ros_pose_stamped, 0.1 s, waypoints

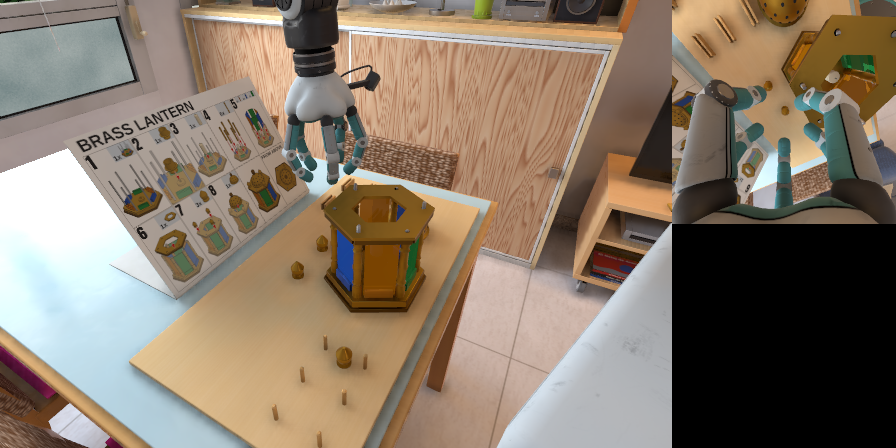R 593 -23 202, -9 -4 -100, -45 89 0, 62, tips 0 -46 147, 32 -10 147, 20 28 147, -21 29 147, -34 -11 147. Camera 146 329 488, 63 -52 -58, -64 -77 -1
pose: {position: {x: 0.5927, y: -0.0227, z: 0.2018}, orientation: {x: 0.230, y: -0.972, z: 0.009, w: 0.047}}
gripper: {position: 0.0621}
thumb: {thumb_x: 0.0000, thumb_y: -0.0460, thumb_z: 0.1468}
index: {index_x: 0.0319, index_y: -0.0102, index_z: 0.1467}
middle: {middle_x: 0.0205, middle_y: 0.0285, middle_z: 0.1470}
ring: {ring_x: -0.0210, ring_y: 0.0294, ring_z: 0.1468}
little: {little_x: -0.0340, little_y: -0.0110, little_z: 0.1468}

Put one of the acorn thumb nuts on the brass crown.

pose: {position: {x: 0.5998, y: -0.0215, z: 0.2017}, orientation: {x: 0.216, y: -0.976, z: 0.007, w: 0.039}}
gripper: {position: 0.0482}
thumb: {thumb_x: 0.0000, thumb_y: -0.0386, thumb_z: 0.1468}
index: {index_x: 0.0241, index_y: -0.0078, index_z: 0.1467}
middle: {middle_x: 0.0153, middle_y: 0.0215, middle_z: 0.1469}
ring: {ring_x: -0.0160, ring_y: 0.0225, ring_z: 0.1467}
little: {little_x: -0.0262, little_y: -0.0081, little_z: 0.1467}
